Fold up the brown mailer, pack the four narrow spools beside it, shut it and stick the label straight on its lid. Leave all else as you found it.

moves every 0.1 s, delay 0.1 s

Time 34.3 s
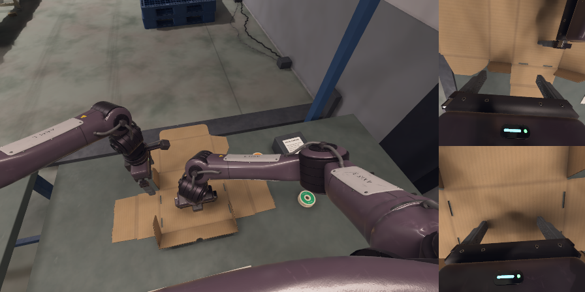C553 R481688326496598521598500522109e555595306 L442668340506600501522500402110e405572281 E487553

L499541500
L501527493
L502507490
L502496487
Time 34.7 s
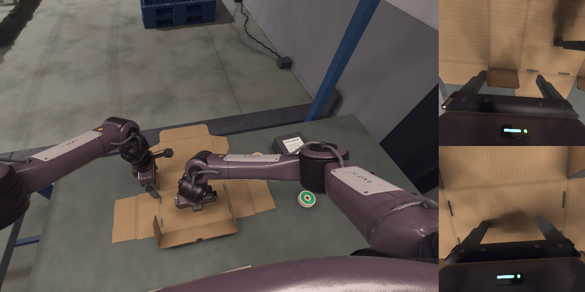C553 R481688325496598521598500522109e555595306 L442680342505600502523501403110e408577281 E487553

L502490485
L503485482498500500500
L504483479e488491496
L505483476
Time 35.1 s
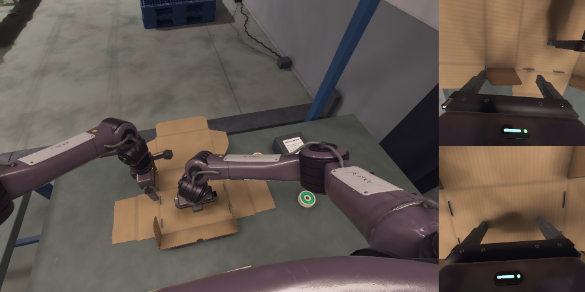C553 R481688325495598521597500523109e555595306 L443675337505600503523502403110e403574278 E487553

L506484473
L507486470495501498500
L506488469491501496500
L506493468487501495500
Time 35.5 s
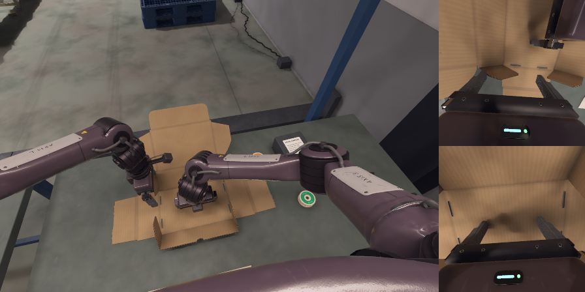C553 R481688325495598521597500523109e555595307 L445668327507600500522498402110e397572274 E487553

L506496468486501495500e501496503
L506499470486501495500e503492506
L505501474488501495500e503494505
L504503479e500495502
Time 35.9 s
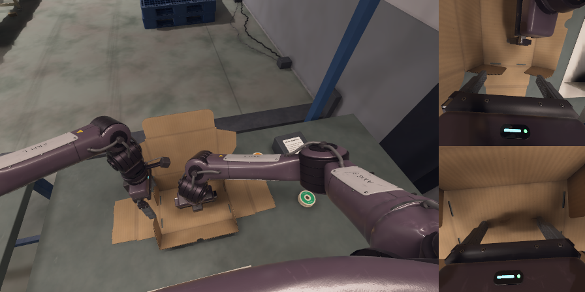C553 R481688326495598521597500523109e555595307 L448666316514597482520480404110e397569275 E487553

L503506483e498498499
L502504489
L501502495
hold
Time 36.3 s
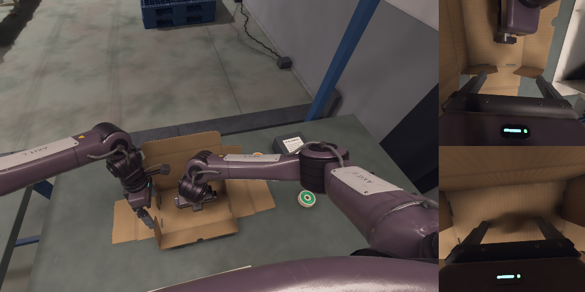C553 R481688326495598521597500523109e555595307 L449668311515597479519476405110e395569275 E487553

hold
L501504497506499501500
L501507497511499503484
L500506500507499502500
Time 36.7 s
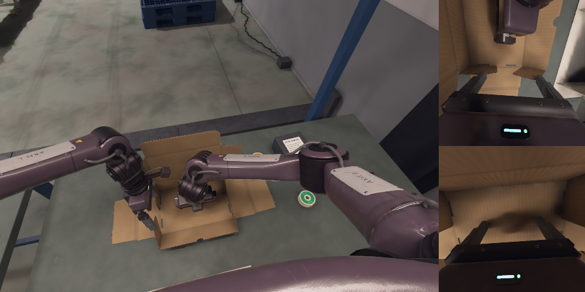C553 R481688326495598521597500523109e555595307 L449668310514598487520484403110e393569272 E487553

L498508505503500501471
L498509508
L498511509503499501465
L498512506506499501500
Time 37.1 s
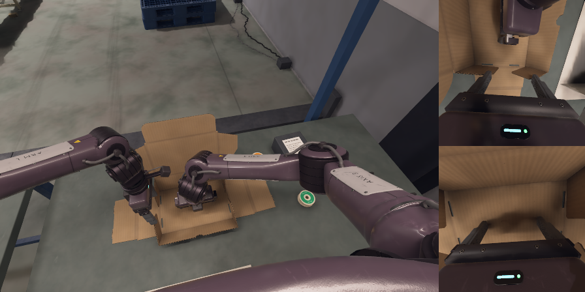C553 R480688326495598521597500523109e555595307 L448668314513598488521486403074e393569273 E487553

L498512504508499502483
L498512502508499502500
L499511502507500502482
L499513503506500502500
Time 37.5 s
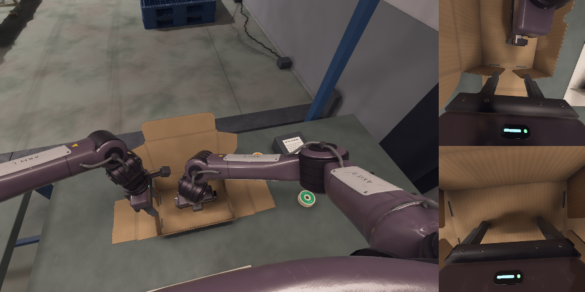C553 R481688326495598521597500523109e555595307 L448670316511599499522496403042e392570271 E487553

R504505500500500497460 L500512504507499502478
R505486500499500497460 L500512502506499502500
R506464501498499497460 L500509500504499501493
R505448503498499498500e501483512 L500509499503499501500
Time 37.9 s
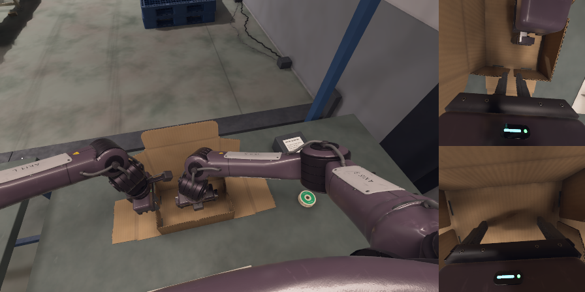C553 R482681326497598519597498523103e557593307 L448673317510599506523504403015e391571269 E487553

R509447503497499498460e503475516 L500509499502500501500
R522455506497499498460e513466519 L499510499
R535467509497500498460e527461518 L499512499
R547482511497500498460e537461513 L499514499
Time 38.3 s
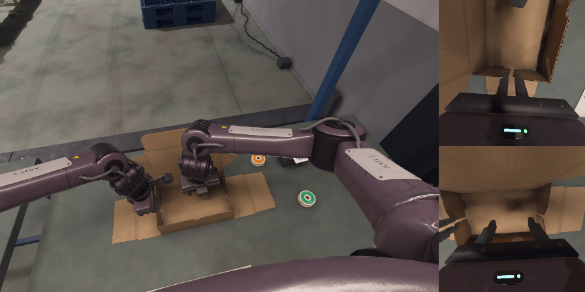C553 R491662329499599516597497525069e563580316 L448674318509599508523506403013e391571269 E487553

R552493512496499499460e541464506 L499515500
R554499513496499499460e543471499
R553501513496499499460e542481492
R552503513496499499500e540489487
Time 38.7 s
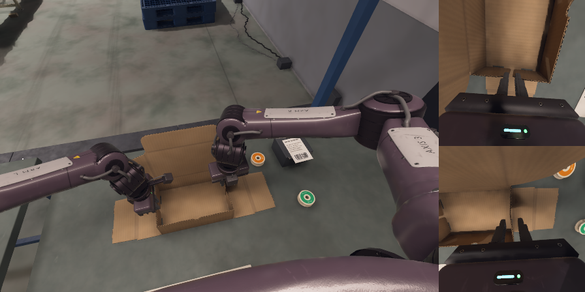C553 R513661334500599511597497526011e581568316 L448674318509599508522506403013e391571270 E487553

R552505512497499499500
R550513511497499499500
R546521509497499499500
R542530507497499499500
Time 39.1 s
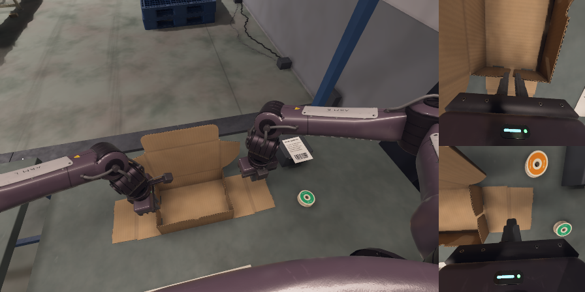C553 R535666339501600506596497528000e595567309 L448674318509599508522505403013e391571270 E487553

R539536505497499498500
R537538504497499498500
R534536504498500499500
R520522502499500500500
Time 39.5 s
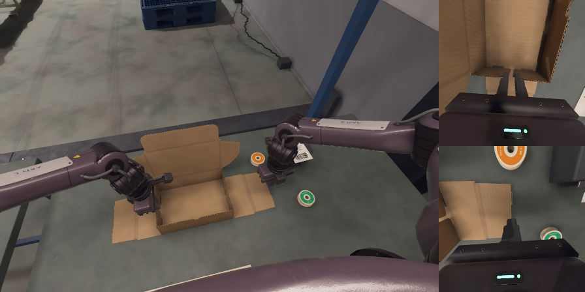C553 R552682341503600501596497529000e599571305 L448674318509599507522505403013e391571270 E487553

R506507501
hold
hold
hold
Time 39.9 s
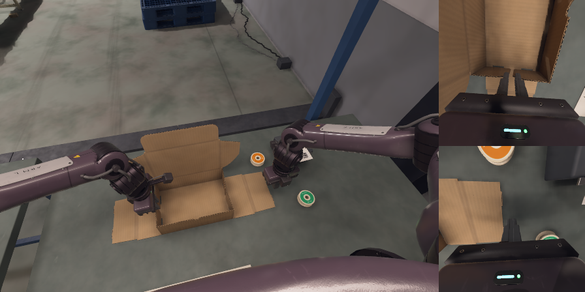C553 R554684341503600501596497529000e599572304 L448674318509599507522505403013e391571270 E487553

hold
R498500501
R497500502
R497500502
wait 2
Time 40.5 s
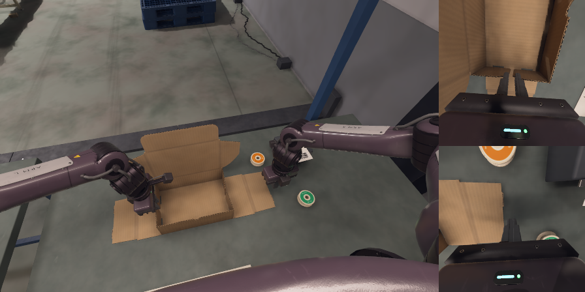C553 R553684341503600501596497529000e599572304 L448674318509599507522505403013e391571270 E487553

R499501500
R499508500
R498514501
R497513500
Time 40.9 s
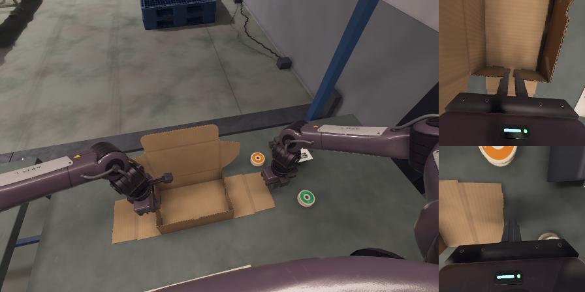C553 R553687341503600501596497529000e597573305 L448674318509599508522505403013e391571270 E487553

R496508500
R493504499
R491502499
R492501499
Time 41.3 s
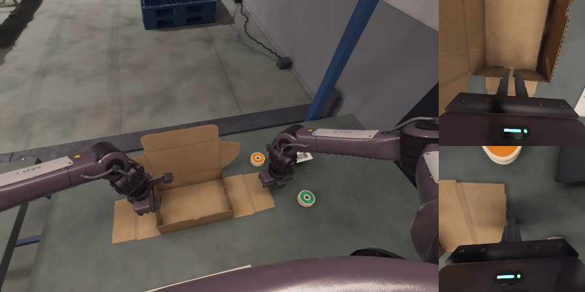C553 R550690341503600501596496529000e595575306 L448674318509599507522505403013e391571270 E487553

R493501499501500500500
R493501499507500503500
R493500499514499505500 L499515499501499500500
R493499499516500506500
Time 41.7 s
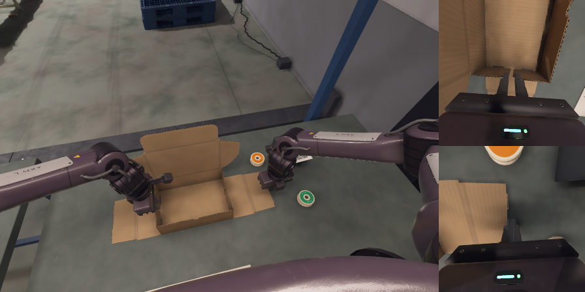C553 R550689341501599513596495529000e599575302 L447674318509599508522506403013e390571270 E487553

R493498498514502506500
R493495498508506504500
R493493497502509503500
R492490497499506508500
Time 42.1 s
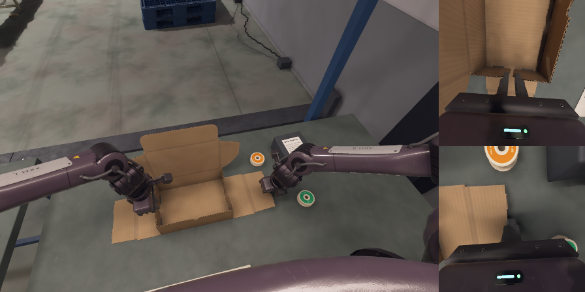C553 R550688341499596526598496519000e605574298 L447674318509599508522506403013e390571270 E487553

R491486498497500514500
R490484498496497518500e517486487
R489485497496496519500e515488487
R487487497496497519500e513491487
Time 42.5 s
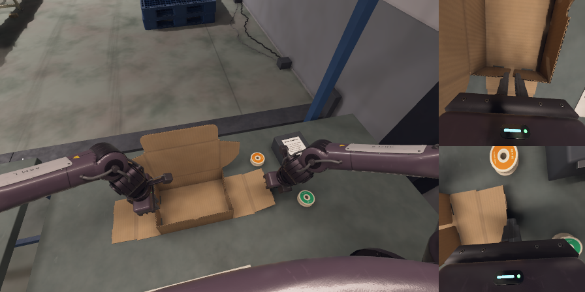C553 R548681340477595522596519520000e612569292 L447673318509599508523506403013e390571270 E487553

R486488497496498519500e510494489
R485490496496499519500e507497491
R485493496496500519512
R486498496496500520500
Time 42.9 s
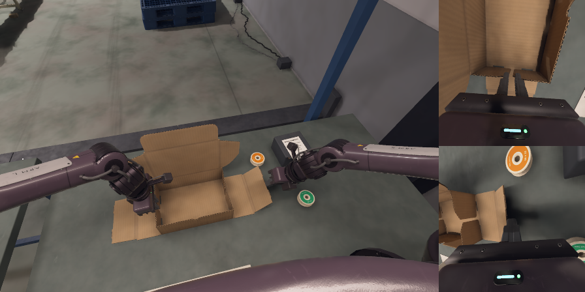C553 R543677339452586516587545519000e615567288 L447674318509599508523506403013e390571270 E487553

R488501498497500518500
R492501499499500511500
hold
hold
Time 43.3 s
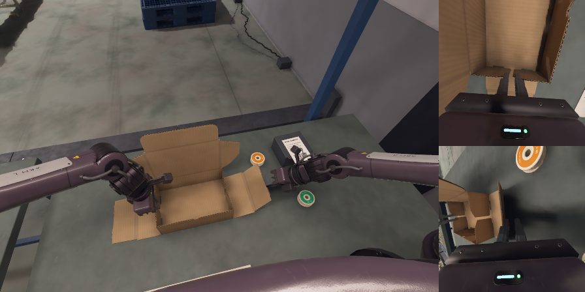C553 R540677339437577514578560518012e615569287 L447674318509599508523506403013e390571270 E487553

hold
hold
hold
R492499498501502506516
R485497496502505512538
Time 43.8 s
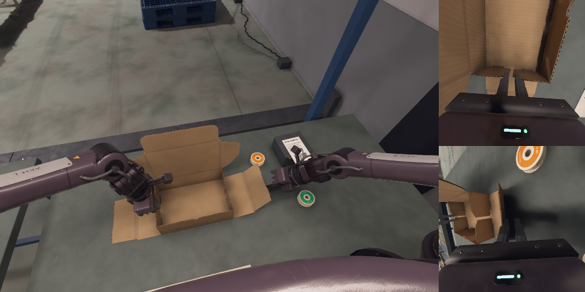C553 R539677338435575515576563517011e616569286 L447674318509599508523506403013e390572270 E487553

R480493495505507512500
R476490494508507509540
R475491494508508505540
R474492494507508503530
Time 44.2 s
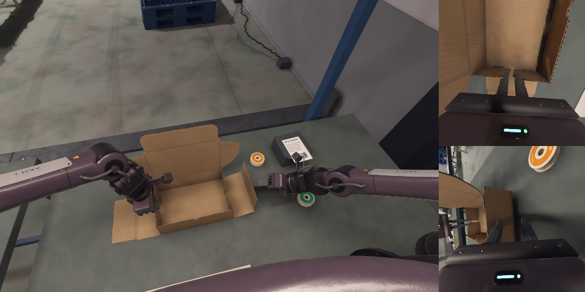C553 R531674336429563530569571516054e617572283 L447674318509599508523506403013e390571270 E487553

R471494493505505501500
R466495493502501499500
R458494495501499493500e488508515 L498512501
R454492498503499487492e483509521 L498510501
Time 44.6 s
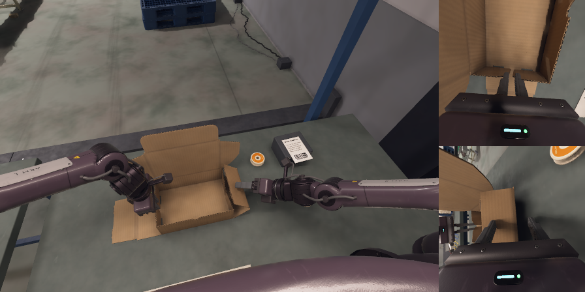C553 R517671334432564536572568516070e614575286 L447674318509599508523506403013e390571270 E487553

R457494498504500483500e480511522 L498509501500500500500
R466499496504500482480 L498508501
R482505497504500482500 L498507501
R496512499504500481470
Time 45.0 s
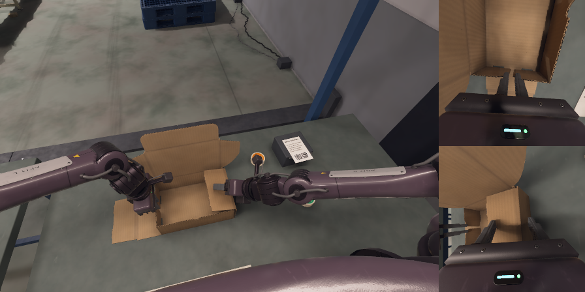C553 R504670332450577540586546520070e606580293 L448673318509599508523505403013e391571270 E487553

R503517500504500480500
R504520500504500480464
R504522500504500481500
R504521500504500482480e473513512
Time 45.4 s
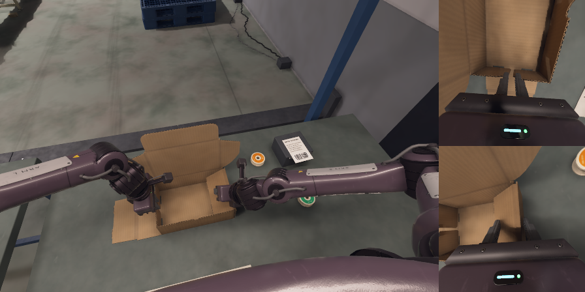C553 R505677333474585546596518522036e596586299 L448673318509599508523506403014e391571270 E487553

R501517500503500485500
R501512500502500489497
R503506501501500494500
R505502501501500498490
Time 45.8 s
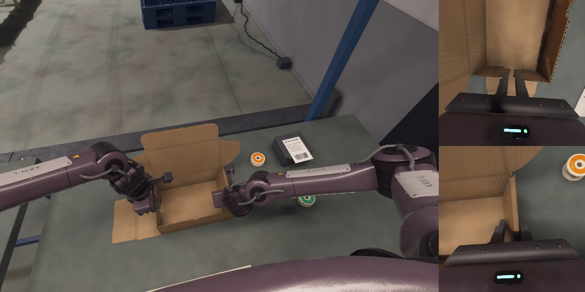C553 R506682332488586549597500523028e589589301 L448673318510599508523506403014e391571270 E487553

R505500501501501500472
hold
R503499501
R503497501
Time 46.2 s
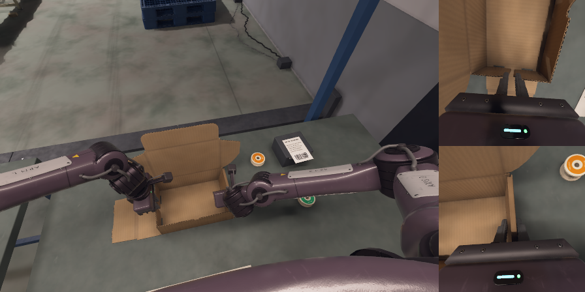C553 R508681333488586550598502522013e591588301 L448673318509599508523506403014e391571269 E487553

R501498500
hold
hold
hold
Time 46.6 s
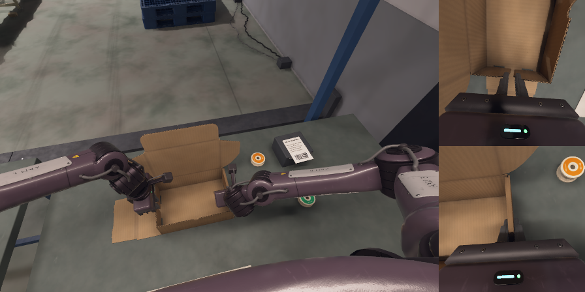C553 R508681333489586550598500521009e591588300 L448673318509599508523506403014e391571269 E487553

R498508500501499498507 L498496498
R498516501501499497500 L497485498500499501497
R501519500 L492482500500492500500
R502522499500500497512 L486485501499485500500
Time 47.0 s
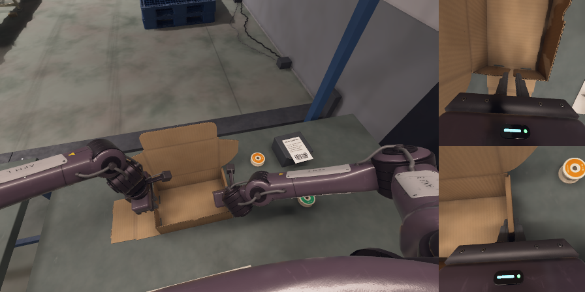C553 R507684333490585551597499522010e589590301 L446668318508599509528506404016e389569268 E487553

R503514500501500495500 L482488501499483500500e494493495
R504508501502501493500e488504504 L481491500498483501497
R504509501503501493500e486505504 L480496498498482501500
R504510501503500493500 L479501497499482501497
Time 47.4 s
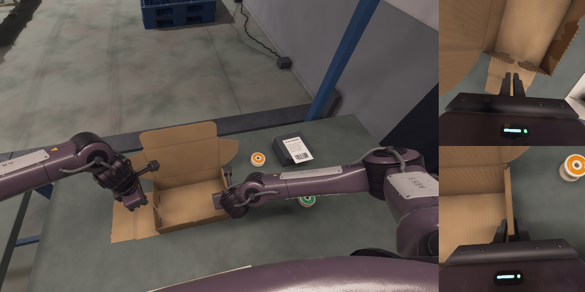C553 R508686333496586551597491523021e586592301 L438665318505600508552504415005e386567265 E487553

R503511501503500495500 L480506496499482500500
R501511501503501499497 L480508496499482500500
R500509500501502506500 L481510495498483501500
R498505500500502512500 L482510495498483501500
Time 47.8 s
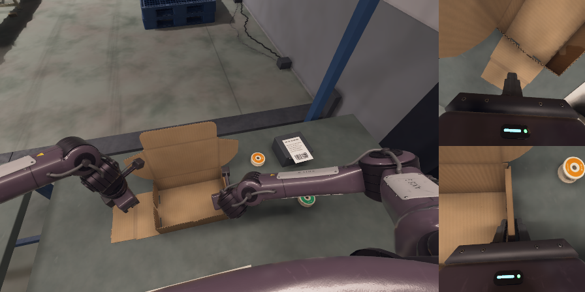C553 R508686333495587549597493523021e587592301 L429668316502600507573503432000e384568261 E487553

R500505501501501509500 L483510495499482501500
R502505501503500503497 L483510494499482501500
L484511493499483500500
R503506501502500500497 L484511494499483500500
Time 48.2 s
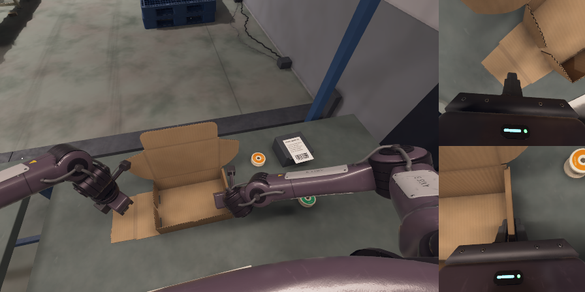C553 R508685333488587549597500523015e589589301 L422673313500600505589502454000e382570256 E487553

R503506501 L483511494499482501500
R503506501502501500497 L484510494499482501500
L484510494499483501500
R503506501502500500497 L483511494499483501500e499502497
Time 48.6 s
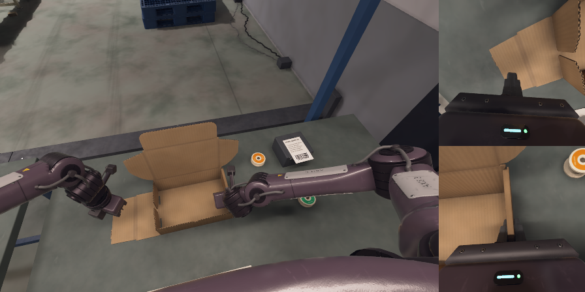C553 R508685333489587548598500522010e589590301 L414677311498600503598503479000e381572253 E487553

L483511493498482500500e499501497
L484511493498482500500
L484511493499483501500
L485510494499484501500
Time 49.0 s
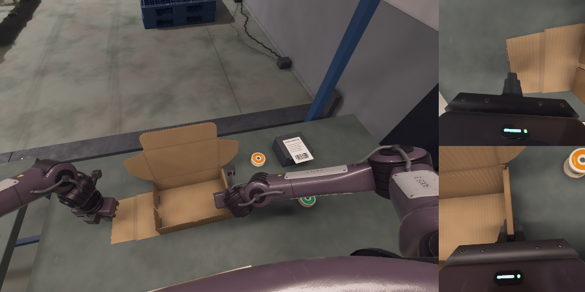C553 R508685333489587548598500522009e589590301 L406683308497600500600503506000e381573251 E487553

L491505496499490500500
L498501498
hold
L502500500500500501500
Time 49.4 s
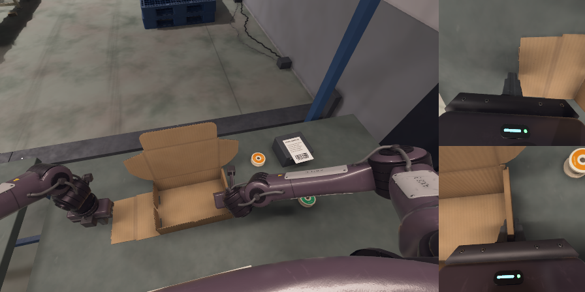C553 R508685333489587548598500522009e589590301 L404684307497600499599503515000e381574251 E487553

L501499500
hold
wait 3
L501500501
hold
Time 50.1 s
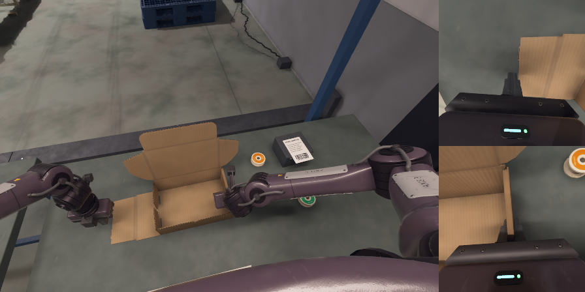C553 R508685333489587548598500522009e589590301 L404684307496600499599504515000e381574251 E487553

hold
hold
R501508501 L500507498
R499509500 L499514498500499500500
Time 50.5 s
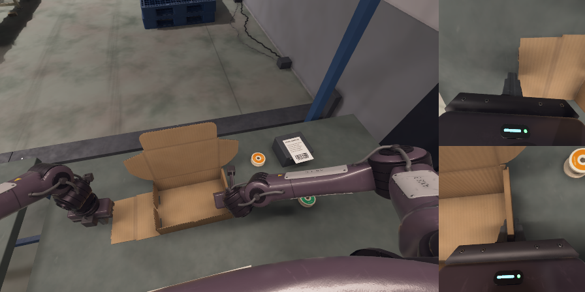C553 R508686333489587549598500522009e589590301 L404685307496600499599504515000e381575251 E487553

R498510500 L500513499
L502508501
R499510500502500501500 L506504501
L508502502
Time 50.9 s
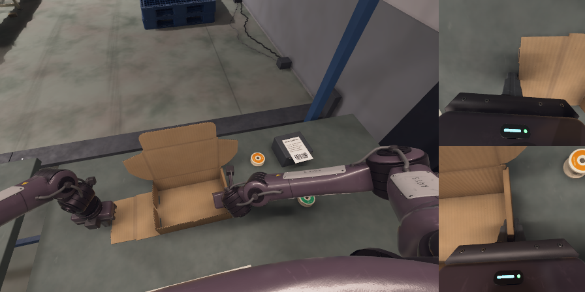C553 R507686333489587549598500522009e588590301 L404690307496600499599504516000e382577253 E487553

L509501502
L507502502502500500500
L507501502508501500500
L506500502514501501500
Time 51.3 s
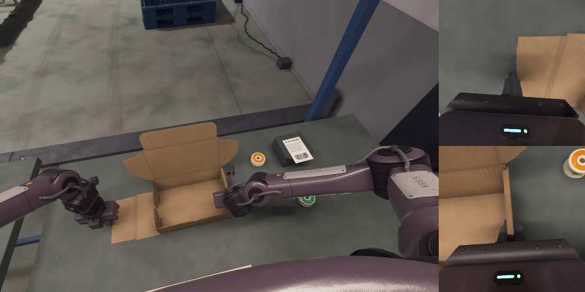C553 R507686333489587549598500522009e588590301 L405690308494600504599505516000e382577251 E487553

L506499501517500501500
L507498501516499501500
L507496501509494500500
L507493501504490498500e498497497
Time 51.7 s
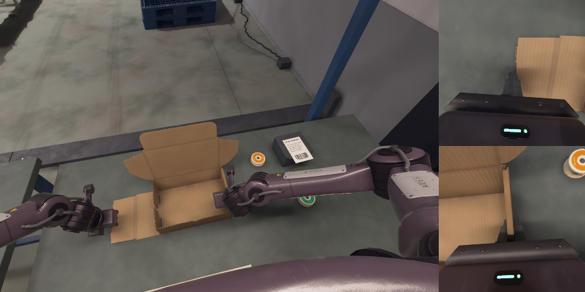C553 R508686334489587549597500522009e589590302 L406689307490597523597505522000e378576242 E487553

L508488502503494492500
L509485503504500486500
L511484503505504482500
L511484503505505481500
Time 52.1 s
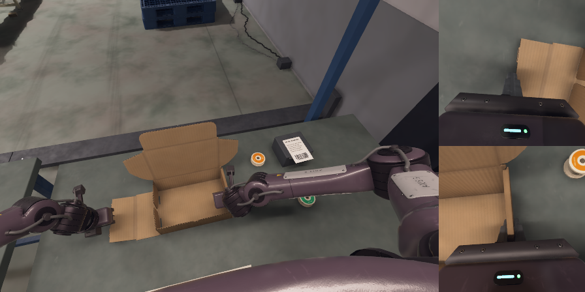C553 R508686333489587549597500522009e589590301 L407683308505596528596488525000e375571236 E487553

L512486504505503481500
L513488504505501481500
L515489504505500481500
L516492504505500481512
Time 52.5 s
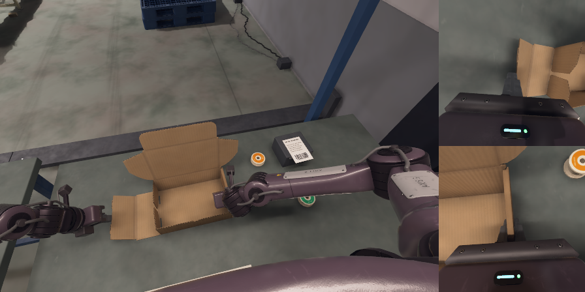C553 R508686334489587549597500522009e589590302 L411678309530589534590461522000e373568230 E487553

L515497504505500481500
L512500503505500483500
L508501501504500489500
hold
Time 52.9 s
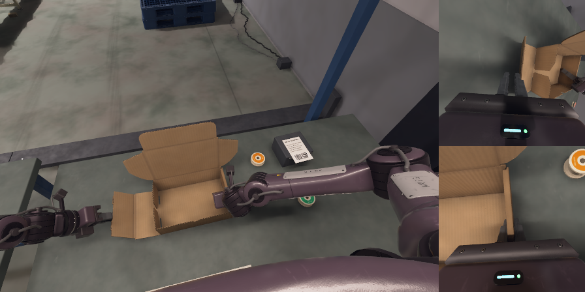C553 R507686333489587549597500522009e589590301 L415678310550577539578440518012e374570228 E487553

hold
hold
hold
hold
L508498502503498495516
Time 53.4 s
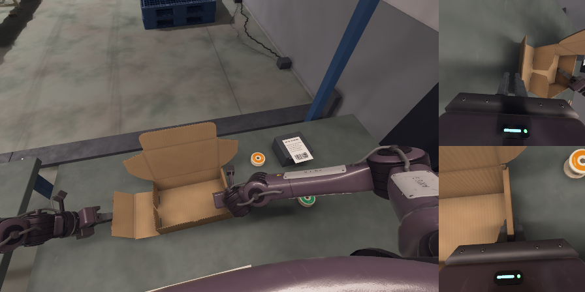C553 R507686333489587549597500522009e588590301 L415678310550577540578440518012e373570228 E487553

L515496504507496491538
L520493505510494492500
L523490505511492495540
L523491505510491499540
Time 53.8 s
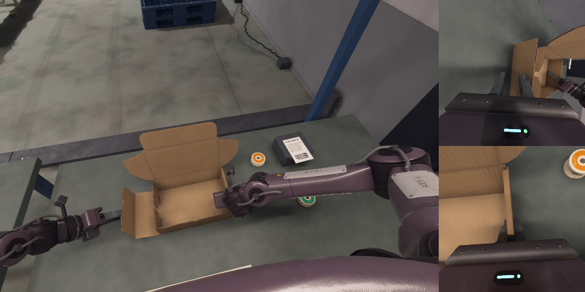C553 R507686333489587549597500522009e589590301 L422675311553565554569430516044e374572224 E487553

L524492505508492501500
L528494507505495501500e502505504
L533495509501498502500
L539493514499500507500
